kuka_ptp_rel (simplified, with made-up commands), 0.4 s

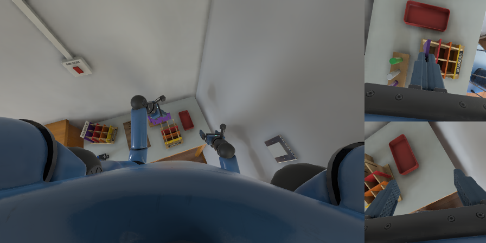R joints -11 -33 131 4 -55 -172, 376 -144 203, 66 19 -73, 10 -98 -16, 94. L joints 3 0 119 24 -103 119, 465 148 241, 24 -39 -89, -91 -42 -6, 4. Torso joints 819. Base. Camera 92 4 924, 44 3 -90, 7 -100 0

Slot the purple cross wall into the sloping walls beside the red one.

R: PTP_REL {A1 -0.06, A2 -0.14, A3 0.09, A4 -0.06, A5 0.09, A6 0.07}
L: PTP_REL {A1 -4.88, A2 3.04, A3 -5.20, A4 -1.64, A5 0.22, A6 4.16}
L: GRIP(0.0)
